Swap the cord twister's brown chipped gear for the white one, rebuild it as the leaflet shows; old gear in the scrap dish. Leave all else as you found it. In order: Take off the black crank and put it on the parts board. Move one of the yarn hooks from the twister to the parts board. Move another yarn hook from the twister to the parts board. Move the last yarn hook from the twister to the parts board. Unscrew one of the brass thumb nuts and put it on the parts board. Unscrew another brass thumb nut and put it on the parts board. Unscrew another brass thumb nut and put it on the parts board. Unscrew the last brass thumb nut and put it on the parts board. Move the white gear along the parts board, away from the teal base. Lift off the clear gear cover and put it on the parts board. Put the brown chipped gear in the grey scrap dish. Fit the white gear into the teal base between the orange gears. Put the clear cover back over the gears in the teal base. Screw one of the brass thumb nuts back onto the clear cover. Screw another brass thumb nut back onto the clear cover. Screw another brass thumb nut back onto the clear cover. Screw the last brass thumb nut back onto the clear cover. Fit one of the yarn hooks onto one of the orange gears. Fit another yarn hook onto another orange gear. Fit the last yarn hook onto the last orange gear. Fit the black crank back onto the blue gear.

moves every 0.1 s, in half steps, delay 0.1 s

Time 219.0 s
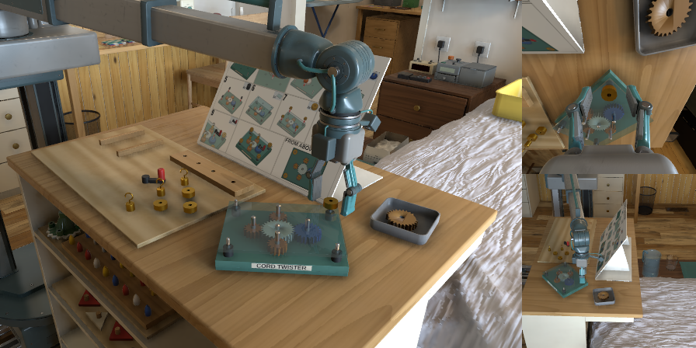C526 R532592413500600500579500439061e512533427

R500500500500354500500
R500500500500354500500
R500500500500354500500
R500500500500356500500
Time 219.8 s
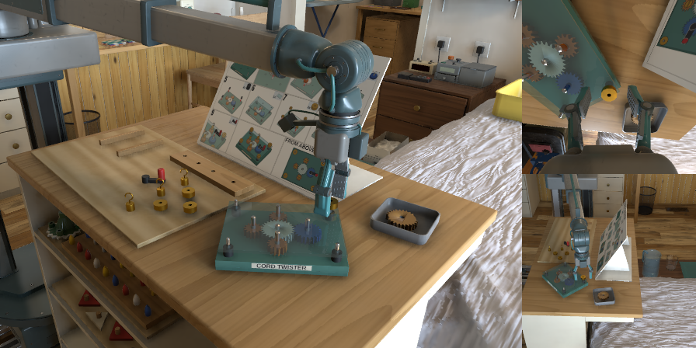C526 R532592413500600500542500591060e511533427

R500500500500354500500
R500500500500354500500
R500500500500356500500
R500500500500356500500
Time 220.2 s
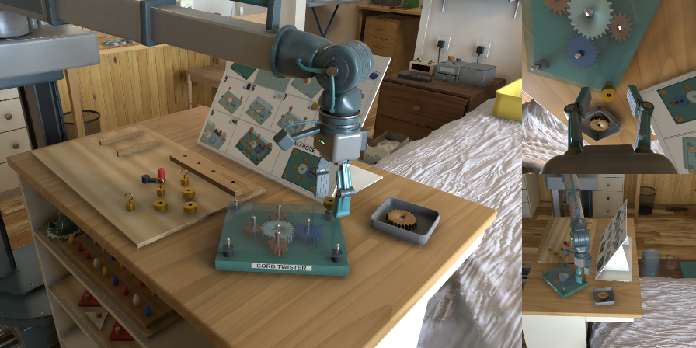C526 R532592413500600500455500589060e511533427

R500500500500354500500
R500500500500354500500
R500500500500354500500
R500500500500354500460
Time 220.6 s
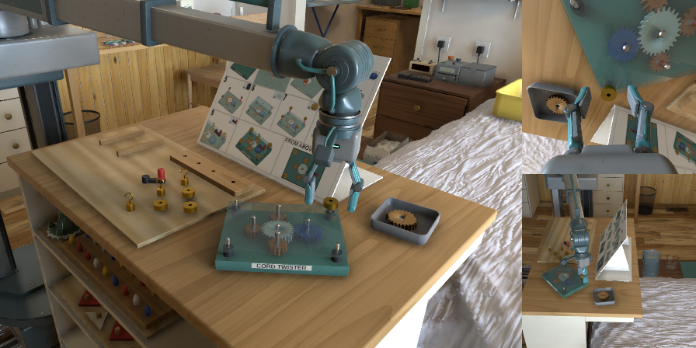C526 R532592413500600500402500521060e511533427

R500500500500354500460
R500500500500362500460
R500500500500404500460
R500500500500452500460
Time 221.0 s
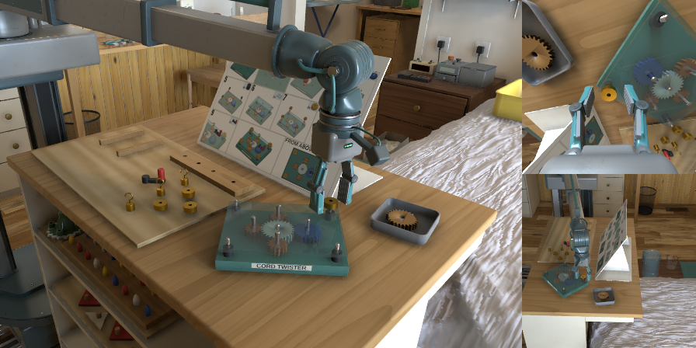C526 R532592413500600500421500439044e512533427

R500500500500486500463
R500500500
hold
hold
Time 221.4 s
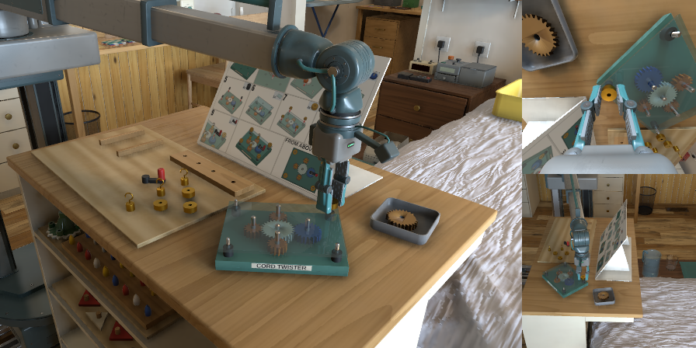C526 R532592413500600500429500430025e512533427

hold
R500500500500550500500
R500500500500600500500
R500500500500634500500
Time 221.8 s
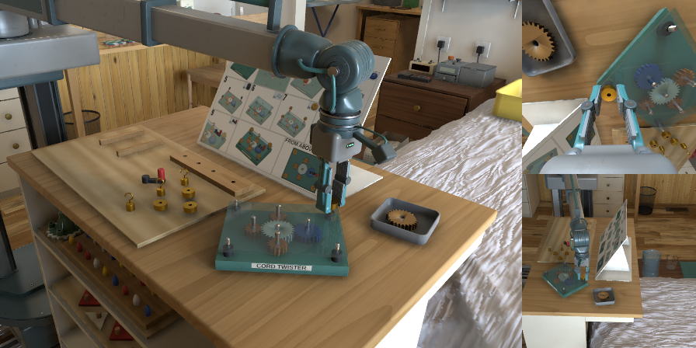C526 R532592413500600500418500442024e512533427

R500500500500642500500
R500500500500644500500
R500500500500646500504
R500500500500646500500
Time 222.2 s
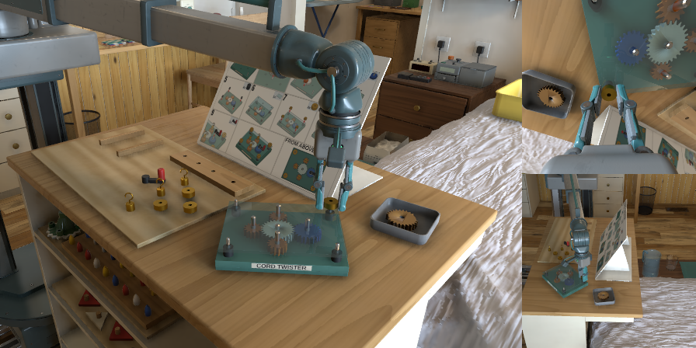C526 R532592413500600500401500514024e511533427

R500500500500646500500
R500500500500646500500
R500500500500646500500
R500500500500646500500
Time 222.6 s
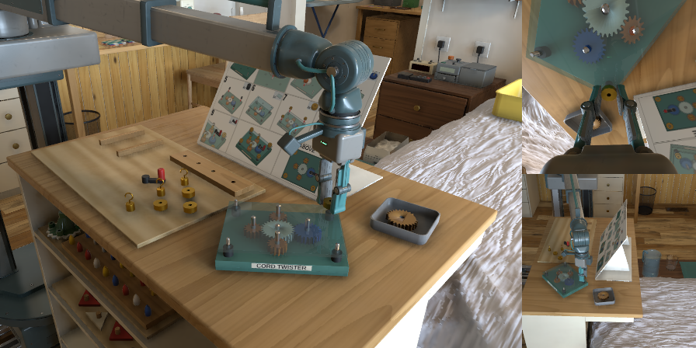C526 R532592413500600500459500591024e511533427

R500500500500646500500
R500500500500646500500
R500500500500646500500
R500500500500646500500
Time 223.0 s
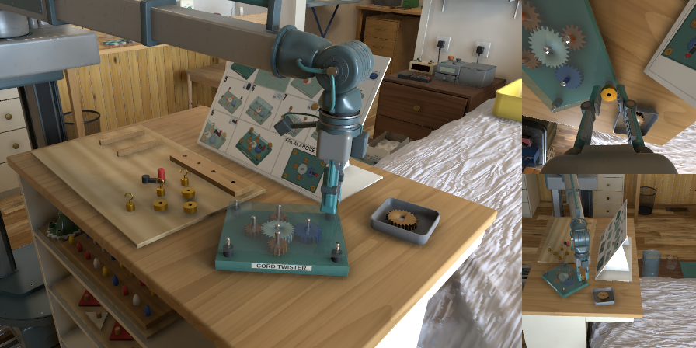C526 R532592413500600500546500589024e511533427

R500500500500646500500
R500500500500646500500
R500500500500646500500
R500500500500646500500
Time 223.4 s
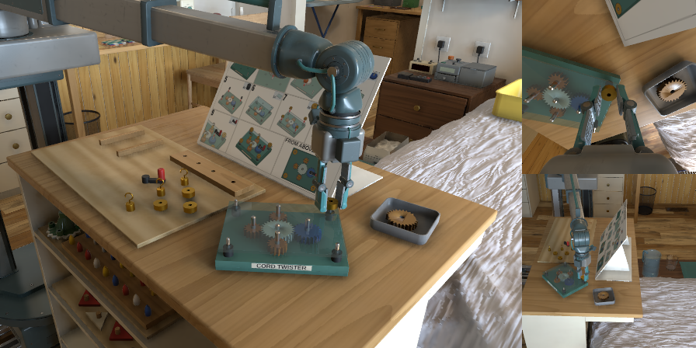C526 R532592413500600500598500519024e511533427

R500500500500646500500
R500500500500646500500
R500500500500646500500
R500500500500646500500
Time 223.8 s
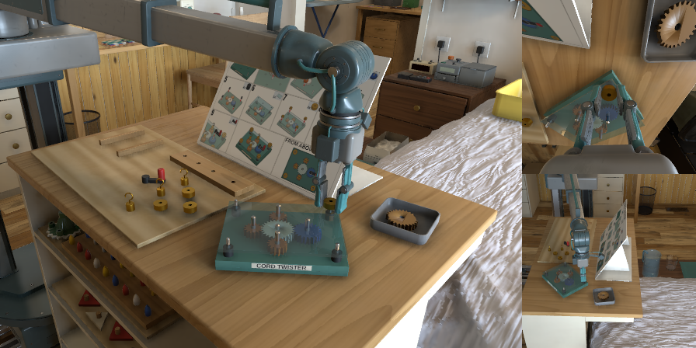C526 R532592413500600500576500435024e512533427

R500500500500628500535
R500500500500546500500
R500500500500452500500
R500500500500386500500
